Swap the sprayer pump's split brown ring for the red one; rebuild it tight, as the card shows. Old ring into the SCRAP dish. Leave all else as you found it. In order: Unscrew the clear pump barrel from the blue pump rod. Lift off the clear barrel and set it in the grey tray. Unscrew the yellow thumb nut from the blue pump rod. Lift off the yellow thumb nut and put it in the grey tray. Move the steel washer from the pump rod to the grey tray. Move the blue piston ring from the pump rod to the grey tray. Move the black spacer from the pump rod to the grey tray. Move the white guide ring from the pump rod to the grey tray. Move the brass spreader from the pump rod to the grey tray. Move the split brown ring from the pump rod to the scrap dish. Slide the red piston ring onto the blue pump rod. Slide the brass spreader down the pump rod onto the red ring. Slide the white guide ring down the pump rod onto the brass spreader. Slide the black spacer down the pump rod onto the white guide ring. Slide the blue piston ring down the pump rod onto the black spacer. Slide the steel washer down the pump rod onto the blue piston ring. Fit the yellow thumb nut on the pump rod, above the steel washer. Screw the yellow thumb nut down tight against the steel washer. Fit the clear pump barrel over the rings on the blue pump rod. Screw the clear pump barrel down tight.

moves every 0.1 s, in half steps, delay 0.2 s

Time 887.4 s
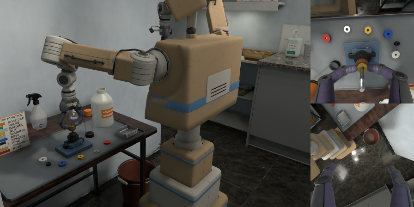C521 R510565612500600500479500598126t500426646i500574647e568489601 L404636517500600500435500424020t500518630i500482630e415541470

L502486501
L504484499
L502482499
L502472499
L502460499
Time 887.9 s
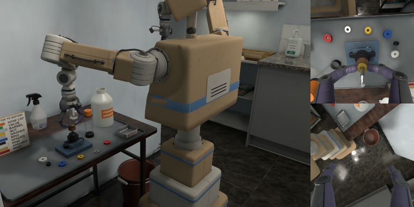C521 R510565612500600500479500598126t500426646i500574647e568489601 L404633517500600500435500424020t500518630i500482630e415539470

L502448499
L502442499
L502440501
L505444503e512462503
L520448518e516456517
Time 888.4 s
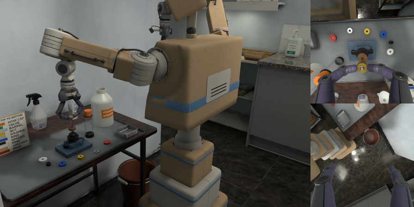C521 R510565612500600500479500598126t500426646i500574647e568489601 L404621517500600500435500424020t500518630i500482630e416533468

L540458536e516466531
L562482556e515488552
L575510570e515504566
L577538570
L573556567
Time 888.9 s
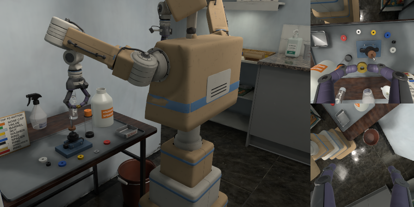C521 R510565612500600500479500598126t500426646i500574647e567489601 L414615527500600500435499424020t500518630i500482630e420527477

L564576556
L550586544502498499500
L540596536
L530602527
L522608518
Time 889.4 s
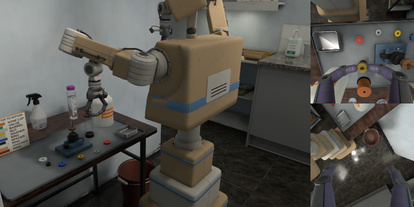C521 R510565612500600500479500598126t500426646i500574647e568489601 L429635541500600499436500424020t500518630i500482630e424540494

L516608510
L509590505
L502568501
L501548498
L501528496
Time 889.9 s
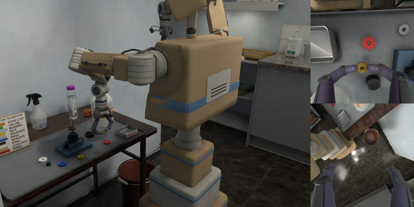C521 R510565612500600500479500598126t500426646i500574647e568489601 L433660545501600500436500424020t500518630i500482630e428558501

L501512496
L501502498
hold
hold
hold
hold
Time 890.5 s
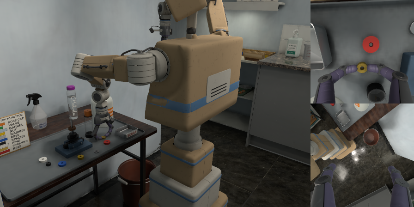C521 R510565612500600500479500598126t500426646i500574647e568489601 L433664545500600500436500424020t500518630i500482630e428561501

hold
L499496498
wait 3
Lt500497499i500504499
Lt500501500i500501500
Lt500502500i500498500
L503494497t500504500i500496500
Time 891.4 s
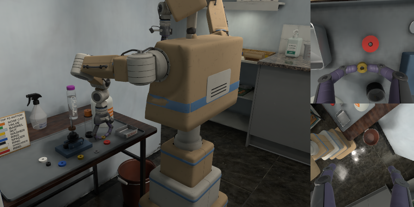C521 R510565612500600500479500598126t500426646i500574647e568489601 L433664545500600500436500424021t500519630i500482631e428561501

L503482497t500506500i500493499
L501464498i500494500
L501442498
L501430498
L501434498
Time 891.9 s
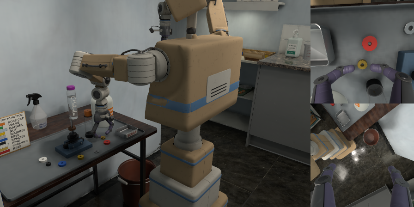C521 R510565612500600500479500598126t500426646i500574647e568489601 L433657545500600500436500424034t500526630i500475630e427557500

L501452498
L501474498
hold
hold
L502498499
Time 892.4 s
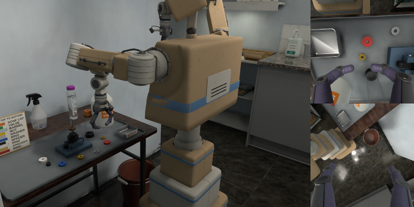C521 R510565612500600500479500598126t500426646i500574647e568489601 L433647545500600500436500424035t500526630i500474630e425550498

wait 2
Lt500502502i500498502
Lt500511510i500488510
Lt500529517i500471517
Lt500537514i500464514
Lt500533506i500469507
Lt500521499i500478500
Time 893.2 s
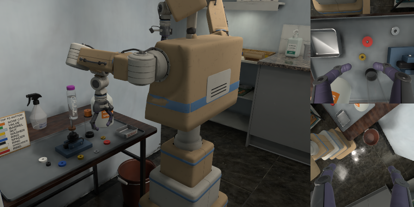C521 R510565612500600500479500598126t500426646i500574647e568489601 L433647545500600500436500424075t500546645i500454645e426550498

hold
Li500495499
hold
L501486498t500488500i500512500e503484505
L501462496499500502500t500487500e499470502
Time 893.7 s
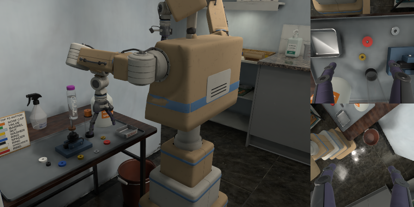C521 R510565612500600500479500598126t500426646i500574647e568489601 L433647545500600500436500424126t500574646i500426647e426550498

L496432493t500489499i500510499
L490406485t500493499i500510499
L474392472t500495500i500511500
L459394458t500495500i500512500e487432449
L445414444t500494500i500512500e489430439
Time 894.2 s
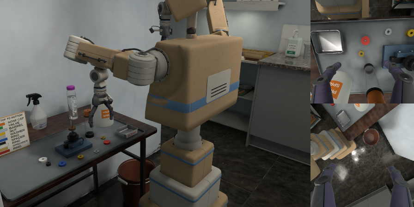C521 R510565613500600500479500598126t500426646i500574647e568489601 L431633543499600500436500424100t500559646i500442647e424538493

L430434430t500493500i500512500e488442430
L422458419t500492500i500512500e485466426
L418476418t500492500i500512500
L426488427t500492500i500512500
L443492441t500492500i500505500
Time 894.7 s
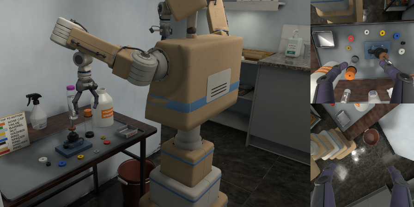C521 R510565612500600500479500598126t500426646i500574647e568489601 L414616527500600500435500424072t500548646i500460647e420526475

L466496464499502502500t500492500i500505500
L486498484t500489500i500504500
Lt500499500i500503500
Lt500496499i500509498
Lt500499500i500501500
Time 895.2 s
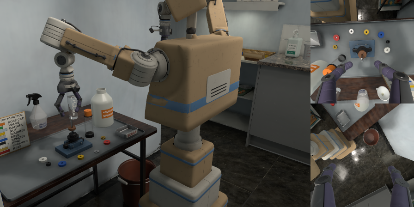C521 R510564612500600500479500598126t500426646i500574647e568489601 L403615517499600500435500424048t500535646i500470647e418527468

L502496499t500494500i500506499
L502500499i500497501
L502512499t500499500i500501500
L502532499501498498500t500498500i500497500
L502552499t500499500i500498500
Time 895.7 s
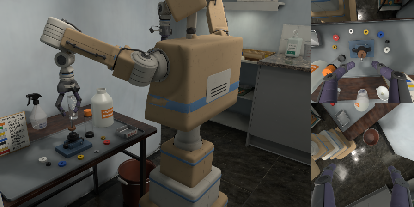C521 R510565612500600500479500598126t500426646i500574647e568489601 L403615517499600500435500424040t500530646i500474646e418527468

L502564501500500500500
L504564499
L502554499
L502534499
L502520499
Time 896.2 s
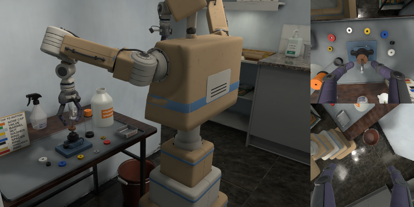C521 R510565612500600500479500598126t500426646i500574647e568489601 L404630517500600500435500424041t500530646i500472646e416536470

hold
hold
hold
hold
hold
Lt500495500i500504500
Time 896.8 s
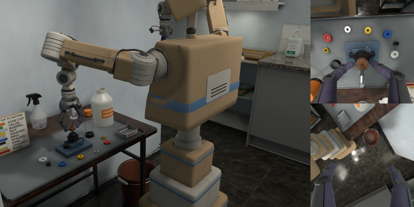C521 R510565612500600500479500598126t500426646i500574647e568489601 L404634517500600500435500424041t500530646i500472646e415538471

hold
Lt500495500i500504500
Lt500495500i500504500
Lt500495500i500504500
Lt500499500i500502500
Lt500497499i500507498
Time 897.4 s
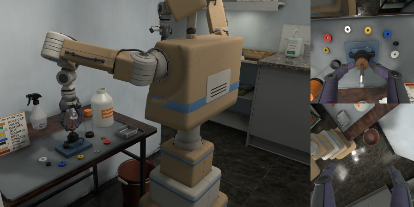C521 R510565612500600500479500598126t500426646i500574647e568489601 L404634517500600500435500424030t500523646i500476647e415538471

Lt500494497i500512496
Lt500492497i500513496
Lt500491497i500513496
hold
hold
L502484499
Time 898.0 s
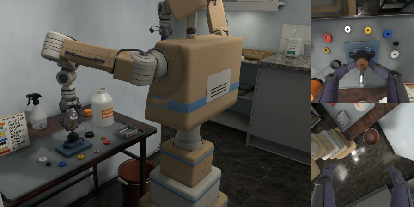C521 R510565612500600500479500598126t500426646i500574647e568489601 L404634517500600500435500424028t500523645i500477646e415538471

L502468499e505478503
L502448501
L502434501
L502422499
L508420502500498500500
L528432518498490499500
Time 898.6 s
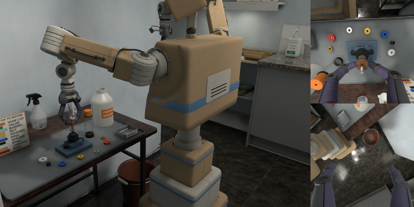C521 R510565612500600500479500598126t500426646i500574647e568489601 L404623517500600500435500424028t500522645i500477646e417530468

L552450537498482499500
L575472551500478500500e517482546
L591486562500478500500e524478558
L598498566500478500500e527484569
L598504566501478498500e526498573
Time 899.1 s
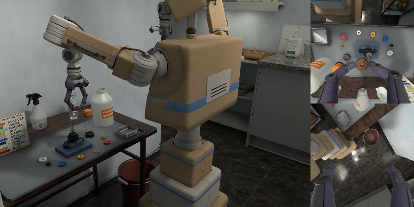C521 R510565612500600500479500598126t500426646i500574647e567489601 L415610525499600500445500416028t500522645i500477646e421523476

L596514565501476498500e525512575
L596520565501476498500e530520581
L593528562500476500500e535526580
L590536559502478501500e539532579
L588550557502478499500
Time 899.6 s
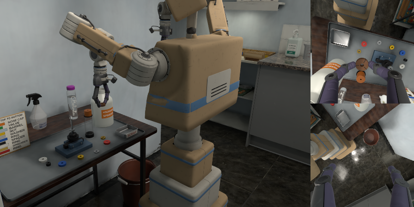C521 R510565612500600500479500598126t500426646i500574647e567489601 L439614542500600499463499407028t500522645i500477646e429525495

L577560552502476499500
L563576542501476498500
L551586532500476500500
L530576518502478501500
L514558508502480501500
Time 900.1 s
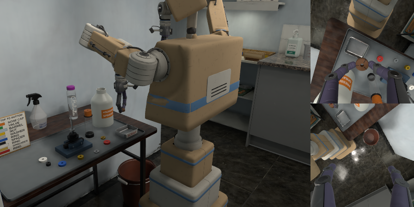C521 R510565613500600500479500598126t500426646i500574647e567489601 L459630555500600499483499401028t500522645i500477646e440539513

L502528499502486501500
hold
L499498496
hold
hold
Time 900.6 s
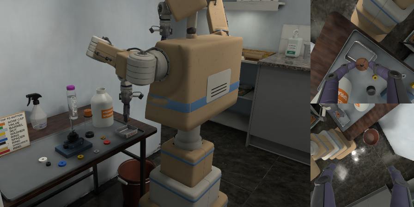C521 R510565613500600500479500598126t500426646i500574647e568489601 L462640557500600499495499400028t500522645i500477646e441545515

hold
hold
hold
L499498498
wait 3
L499510502
L498526508
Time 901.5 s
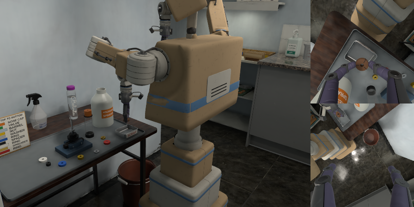C521 R510565613500600500479500598126t500426646i500574647e568489601 L462640557500600499495499400028t500522645i500477646e441545515

L498546506502498501500
L499558502e511536511
L501556498
L501548498
L501536496
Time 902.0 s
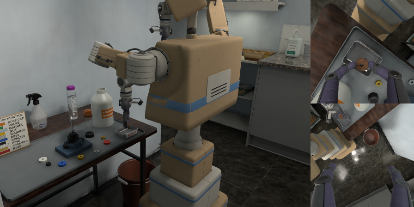C521 R510565613500600500479500598126t500426646i500574647e568489601 L462652559500600500496500400028t500522645i500477646e444553517

L501528498
L501514498
hold
hold
L501498496500498500500t500494498i500510497
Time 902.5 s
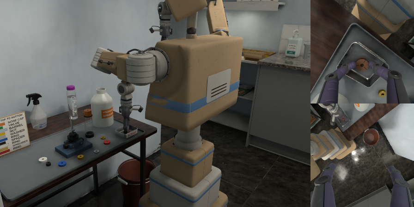C521 R510565613500600500479500598126t500426646i500574647e568489601 L462658559500600500496500400028t500522645i500477646e445558517

Lt500498499i500503499
L501498498t500501500i500499500
L499492498t500503500i500497500
L499474498t500504500i500496500
L501456498
L501446498t500502500
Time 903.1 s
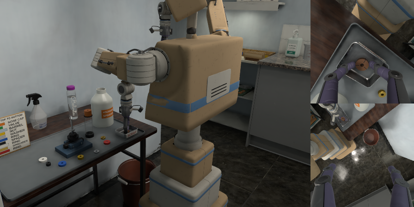C521 R510565613500600500479500598126t500426646i500574647e568489601 L461658559500600500497500400033t500525646i500475646e444557517

L501450496t500502500
L501466496i500499500
hold
hold
L501498498
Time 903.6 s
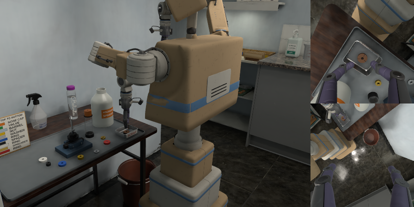C521 R510565613500600500479500598126t500426646i500574647e568489601 L462648559500600500497500400040t500529646i500472646e442550516

hold
Lt500507502i500493502
Lt500521504i500478504
Lt500533503i500464502
Lt500536498i500462498
Lt500525496
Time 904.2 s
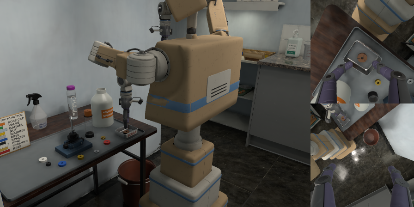C521 R510565613500600500479500598126t500426646i500574647e568489601 L462648559500600500497500400067t500543649i500459650e443550516

Lt500513497i500487497
Lt500505499
hold
hold
L492490485500516500500t500494500i500506500
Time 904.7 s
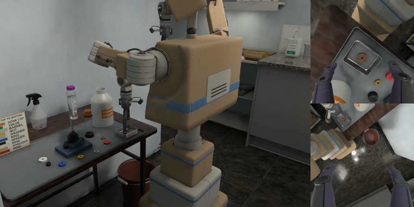C521 R510565613500600500479500598126t500426646i500574647e568489601 L462648559500600500497500400126t500574646i500427647e443550516

L479482472500530500500t500487500i500512500
L461482450500538500500
L450488433500538500500t500490499i500510499e447472451
L442498422500538500500t500494500i500510500e443474441
L439504419498538499500t500495500i500511500
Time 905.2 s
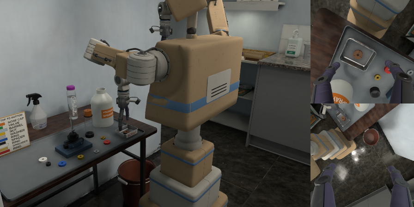C521 R510565613500600500479500598126t500426646i500574647e567489601 L456645552500600500477500403107t500562646i500438647e435546509

L442516422498538499500t500495500i500512500
L448522432500538500500t500494500i500511498
L462530448500538500500t500493500i500511493
L479528470498536499500t500492500i500512487
L493518488500524500500t500492498i500512486
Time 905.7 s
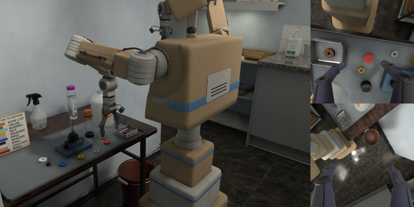C521 R510565612500600500479500598126t500426646i500574647e568489602 L441649534500600500446500416081t500553646i500455646e424545495

L499504496t500492495i500510490
Lt500492492i500504496
Lt500490490i500503499
Lt500489492i500502499
Lt500494500i500506498
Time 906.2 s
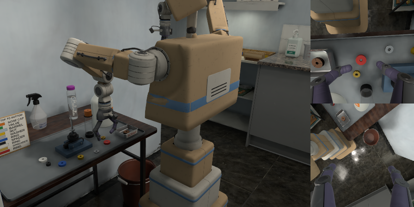C521 R510565612500600500479500598126t500426646i500574647e568489602 L439652532500600500435500424053t500540640i500470631e423546494

L502498499t500501500i500501500
Lt500501495
L504498499t500499494
Lt500497495
Lt500497499
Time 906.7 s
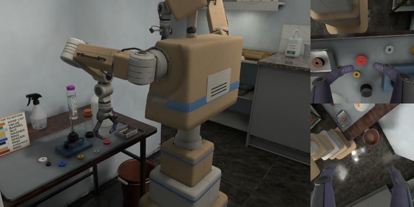C521 R510565612500600500479500598126t500426646i500574647e568489601 L440652532500600500435500424043t500533633i500473630e423546494

Lt500500501i500502499
L499506502t500498500i500499500
L501522504i500499500e503526511
L503538505e502548507
L503550503e503562505
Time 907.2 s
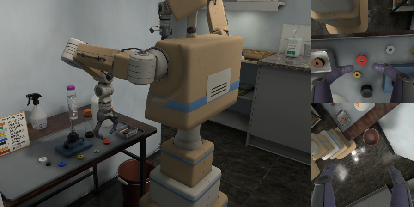C521 R510565612500600500479500598126t500426646i500574647e568489601 L440654532500600500435500424040t500529630i500472630e424548495

L500544500e503554503
L501530498e503536503
L501512498e501518498
hold
L501498498
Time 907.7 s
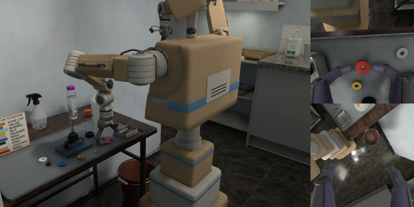C521 R510565612500600500479500598126t500426646i500574647e568489601 L440664533500600500435500424040t500529630i500472630e424558495

hold
hold
Lt500495500i500505500
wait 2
Lt500497500i500505500
Lt500502500i500505500
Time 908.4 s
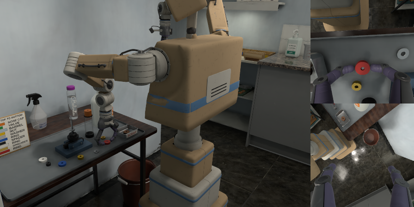C521 R510565612500600500479500598126t500426646i500574647e568489601 L440664533500600500435500424032t500525630i500476630e424559495

Lt500502500i500501500
Lt500499499i500503499
L501500498t500495498i500505497
Li500506497
Lt500494498i500508497
Lt500495499i500506498
Lt500497499i500504499
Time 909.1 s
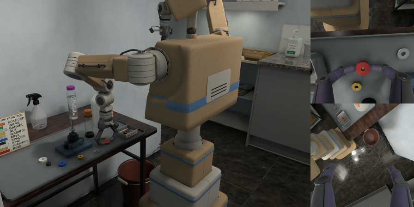C521 R510565612500600500479500598126t500426646i500574647e568489601 L440664533500600500435500424029t500524629i500479630e424559495

Lt500498500i500503500
hold
L502492499i500503499
L502480499499498502500t500497499i500504498
L501462498i500503499
L499444498
L497426497t500498499
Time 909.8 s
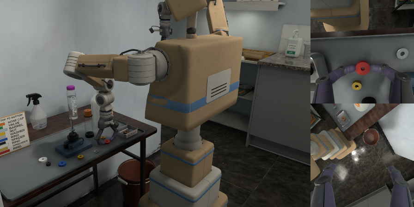C521 R510565612500600500479500598126t500426646i500574647e568489601 L440662533499600500435500424029t500525630i500479630e423556495

L493404496
L486390492t500497499i500505498e492420475
L477390486i500506498
L461398481i500506497
L447408475499500498500t500496498i500507497
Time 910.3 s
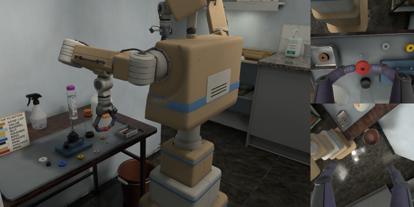C521 R510565612500600500479500598126t500426646i500574647e568489601 L438640532499600500435500424029t500524630i500478631e421539488

L430422467t500495498i500508497
L418440459
L410460457t500494498i500508497
L406476456t500495498
L415486461t500497499i500505498e497496474
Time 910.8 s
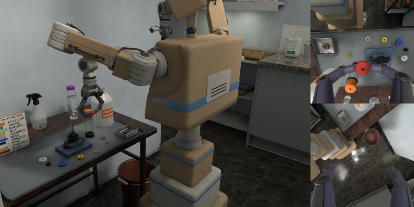C521 R510565612500600500479500598126t500426646i500574647e568489601 L421620525500600500435500424028t500524630i500479630e418529474

L436494468i500504499e499496487
L461496481
L484498491
hold
hold
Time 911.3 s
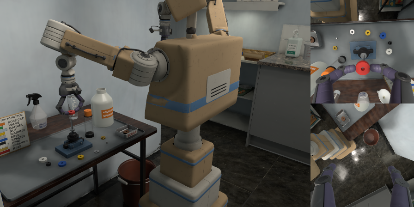C521 R510564612500600500479500598126t500426646i500574647e568489601 L404618517500600500435500424029t500524630i500479631e418528469

hold
hold
L506504500
L509510498
L507516498
L502520499
